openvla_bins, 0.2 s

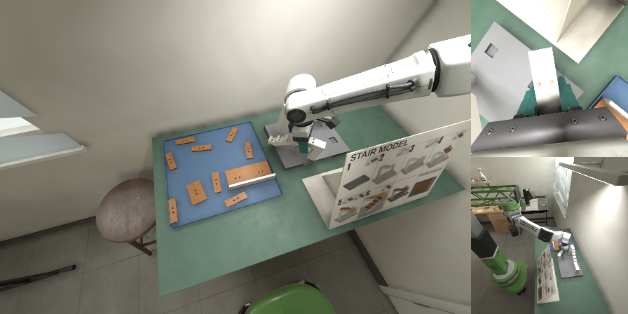R 261 -42 608, 37 61 70, -43 78 -45, 34. Base. Head -17 60. Camera 610, 0 -50 -87

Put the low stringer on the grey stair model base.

155 117 136 127 105 89 54 128 128 128 128 128
